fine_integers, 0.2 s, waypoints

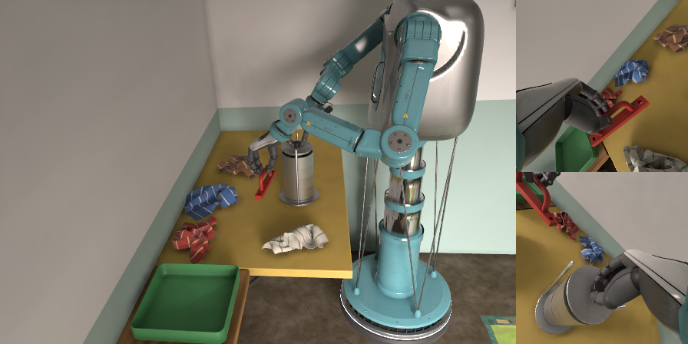R 389 118 218, 1 1 -100, 99 10 1, 16, tips 15 30 124, 24 61 125, 6 61 124. L 450 367 244, 0 0 -100, -100 9 0, 6, tips 15 -37 124, 24 -58 125, 7 -58 125. Base. Camera 175 1464 865, 23 -84 -48, -97 -22 -8
38879,11844,21751,21037,23302,188,1625,1489,3000,12385,2372,6101,12496,590,6148,12446,45016,36744,24352,21225,-23125,-3,609,1543,-3671,12363,2361,-5771,12510,666,-5788,12451,0,0,0

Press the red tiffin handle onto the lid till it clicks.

38888,11850,21251,21036,23273,293,173,1613,4741,11860,2182,5061,12127,538,5372,12136,45014,36735,24363,21223,-23124,-1,0,1845,-6083,11356,2111,-4434,11988,516,-4664,11900,1,-9,0
